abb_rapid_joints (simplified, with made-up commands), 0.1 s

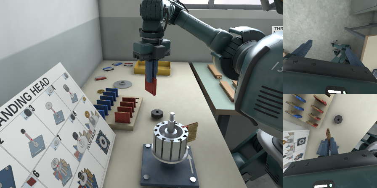R joints 122 48 -99 117 -64 95 -48, 365 -178 196, -1 -1 -100, -90 -44 1, 6. L joints 140 25 66 116 50 70 94, -4 561 175, -1 0 -100, 84 -54 -1, 110. Torso joints 283. Base. Camera 472 428 449, -11 -88 -45, -99 12 0
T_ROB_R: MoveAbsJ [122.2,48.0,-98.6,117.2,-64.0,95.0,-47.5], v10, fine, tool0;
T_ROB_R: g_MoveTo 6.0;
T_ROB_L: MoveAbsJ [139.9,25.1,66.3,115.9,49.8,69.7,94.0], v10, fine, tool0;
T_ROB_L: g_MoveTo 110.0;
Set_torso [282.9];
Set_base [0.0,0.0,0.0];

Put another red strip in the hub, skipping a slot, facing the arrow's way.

T_ROB_R: MoveAbsJ [124.1,37.3,-99.4,117.1,-60.9,89.1,-22.4], v500, fine, tool0;
T_ROB_R: g_MoveTo 0.0;
Set_base [-0.1,0.0,0.0];
